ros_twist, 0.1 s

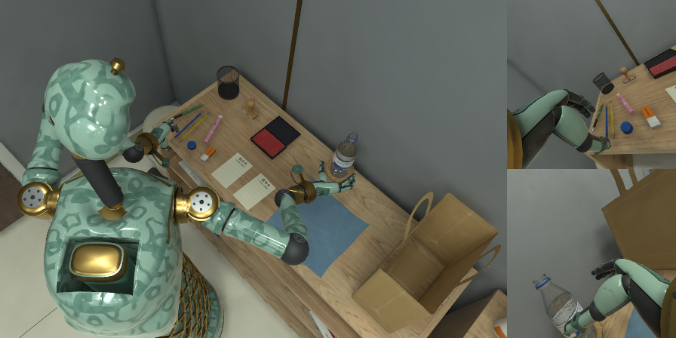R 281 -554 168, 87 -41 -27, -42 -91 0, 81, tips 13 -10 103, 18 88 104, 3 89 105. L 395 -48 132, 27 -20 -94, -92 23 -32, 48, tips 12 -9 104, 18 -70 105, 3 -69 105. Camera -321 -291 1242, 49 -1 -87, 2 -100 3

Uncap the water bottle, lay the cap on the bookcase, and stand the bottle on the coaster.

right_twist: {linear: {x: -0.042, y: 0.028, z: 0.029}, angular: {x: 0.00, y: 0.00, z: 0.00}}
right_gripper: {position: 0.081}
right_thumb: {thumb_x: 0.000, thumb_y: 0.000, thumb_z: 0.000}
right_index: {index_x: 0.000, index_y: 0.000, index_z: 0.000}
right_middle: {middle_x: 0.000, middle_y: 0.000, middle_z: 0.000}
left_twist: {linear: {x: 0.000, y: 0.000, z: 0.000}, angular: {x: 0.00, y: 0.00, z: 0.00}}
left_gripper: {position: 0.048}
left_thumb: {thumb_x: 0.000, thumb_y: 0.000, thumb_z: 0.000}
left_index: {index_x: 0.000, index_y: 0.000, index_z: 0.000}
left_middle: {middle_x: 0.000, middle_y: 0.000, middle_z: 0.000}
